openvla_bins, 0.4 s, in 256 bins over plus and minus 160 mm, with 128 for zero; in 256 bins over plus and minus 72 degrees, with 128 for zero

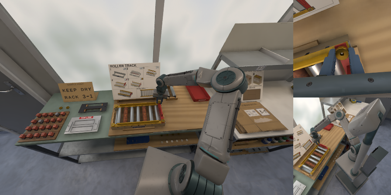R 106 38 818, 0 67 74, 98 13 -12, 23. Base. Head 18 48. Camera 731, 0 -67 -74

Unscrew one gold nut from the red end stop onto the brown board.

128 122 122 128 127 127 45 128 128 128 128 128
